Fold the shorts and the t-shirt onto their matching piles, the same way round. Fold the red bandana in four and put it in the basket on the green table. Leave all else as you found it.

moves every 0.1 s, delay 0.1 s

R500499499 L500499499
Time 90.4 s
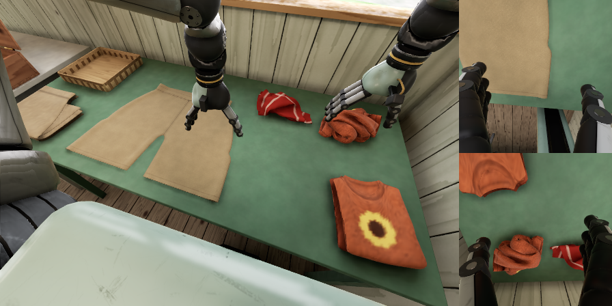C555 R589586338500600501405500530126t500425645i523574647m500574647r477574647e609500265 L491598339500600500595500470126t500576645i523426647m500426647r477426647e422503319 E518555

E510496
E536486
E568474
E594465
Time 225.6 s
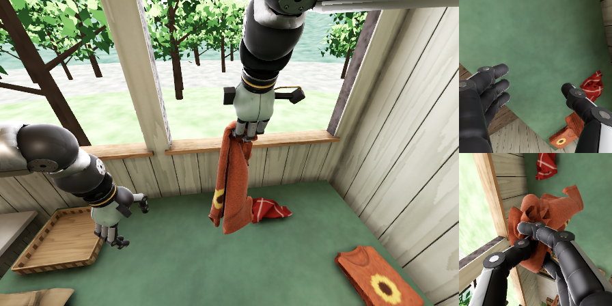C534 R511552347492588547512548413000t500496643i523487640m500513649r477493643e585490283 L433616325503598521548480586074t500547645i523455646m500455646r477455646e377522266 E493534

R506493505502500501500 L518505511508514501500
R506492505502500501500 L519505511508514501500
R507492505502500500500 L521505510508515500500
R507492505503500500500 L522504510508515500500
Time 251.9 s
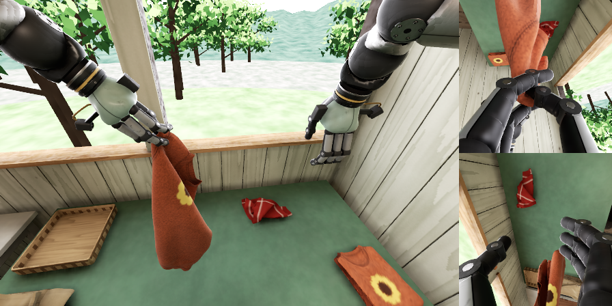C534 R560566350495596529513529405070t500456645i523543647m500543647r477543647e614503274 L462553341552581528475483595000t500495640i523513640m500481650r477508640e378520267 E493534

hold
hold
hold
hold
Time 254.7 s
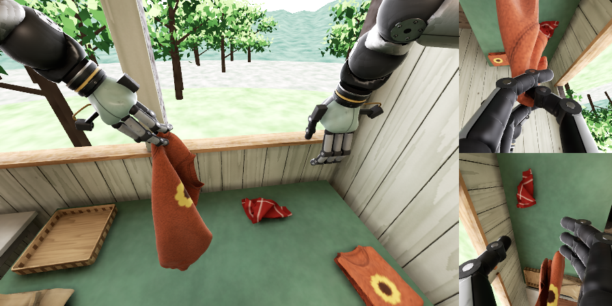C534 R560566350495596529513529405070t500456645i523543647m500543647r477543647e614503274 L462553341552581528475483595000t500495640i523513640m500480650r477508640e378520267 E493534

hold
hold
hold
hold
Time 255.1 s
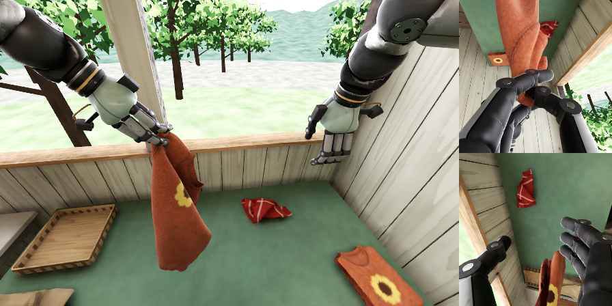C534 R560566350495596529513529405070t500456645i523543647m500543647r477543647e614503274 L462553341552581528475483595000t500495640i523513640m500480650r477508640e378520267 E493534

hold
hold
hold
hold
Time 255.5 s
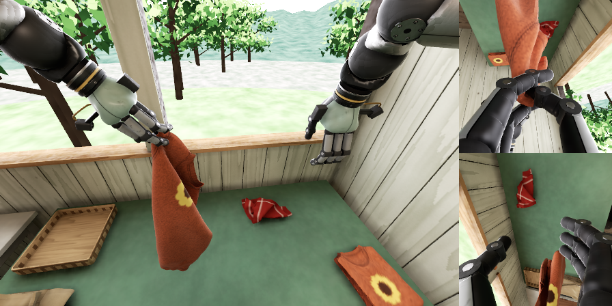C534 R560566350495596529513529405070t500456645i523543647m500543647r477543647e614503274 L462553341552581528475483595000t500495640i523513640m500480650r477508640e378520267 E493534

hold
R497503499499499502500t500501500i500499500m500499500r500499500
R493509500498499504500t500505500i500495500m500495500r500495500
R489515502497499506500t500508500i500492500m500492500r500492500
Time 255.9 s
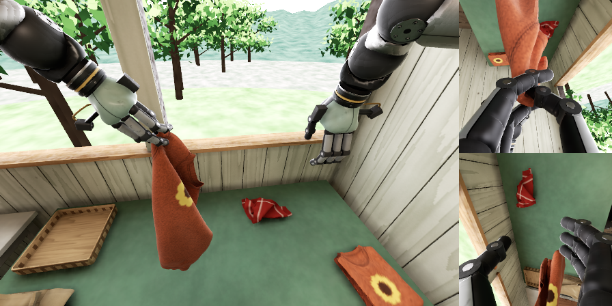C534 R560566350495596529513529405070t500456645i523543647m500543647r477543647e615503275 L462553341552581528475483595000t500495640i523513640m500480650r477508640e378520267 E493534

R486520502496499508500t500511500i500489500m500489500r500489500e503511510
R483523503495499510500t500504500i500498500m500498500r500498500
R481524503495498511500t500513498i500493499m500493499r500493499e507522517
R479524503495498512500t500501500i500498500m500498500r500498500e508527520
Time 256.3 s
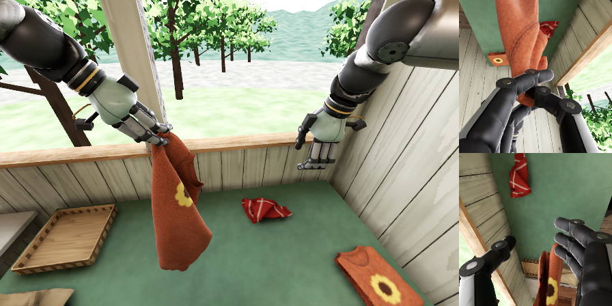C534 R553574351483596522512525404053t500464645i523534647m500534647r477534647e616508279 L462553341552581528475483595000t500495640i523513640m500480650r477508640e378520267 E493534

R480524502494499512500t500501500i500499500m500499500r500499500
R479522502494499512500t500509498i500494499m500494499r500494499
R478521502495498512500t500501500i500499500m500499500r500498500
R478521502495498512500t500504500i500497500m500497500r500497500
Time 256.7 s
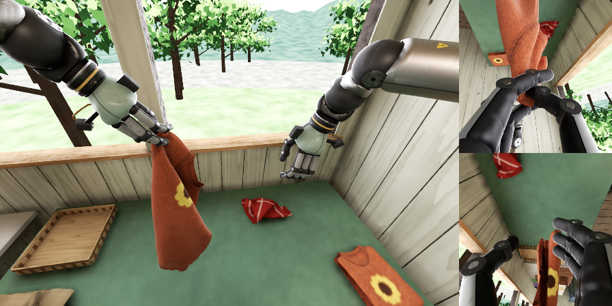C534 R544585353466593513510518402047t500468645i523532647m500532646r477532647e619518286 L462553341552581528475483595000t500495640i523513640m500480650r477508640e378520267 E493534

R478520502494498512500t500497501i500501500m500501500r500501500
R478519502494498512500r500501500
R477519502495499512500i500501500
R477517502496499513500
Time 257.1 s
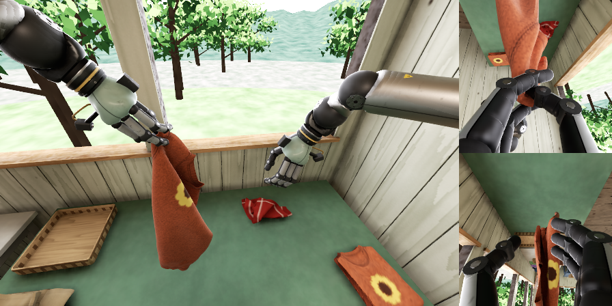C534 R535593354452587505511512401042t500470645i523530646m500530646r477530646e619526292 L462553341552581528475483595000t500495640i523513640m500480650r477508640e378520267 E493534

R477516501496498514500
R476515501496498515500
R476515501496499515500
R476515501497499514500e496522511
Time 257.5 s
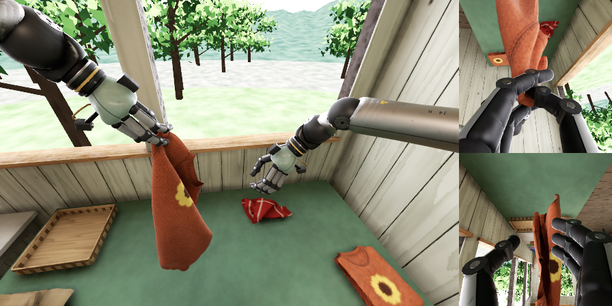C534 R523602355434575497512506401044t500469645i523530646m500531646r477530646e620536296 L462553341552581528475483595000t500495640i523513640m500480650r477508640e378520267 E493534

R475515501497498514500e495522512
R474514500497498515500e492525513
R473514500496498515500
R473512501496499515500
